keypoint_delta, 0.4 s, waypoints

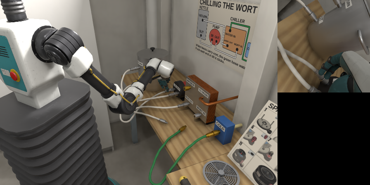R 132 606 1062, 31 94 15, -31 -5 95, 35, tips 15 22 124, 24 72 125, 6 72 126, -10 40 66, -22 39 60. Base. Camera 726, -3 51 86, 100 5 0

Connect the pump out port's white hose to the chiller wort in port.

R500492500499501493501501503t500499501i500500501m500500500r500500500l500500500 B500500500
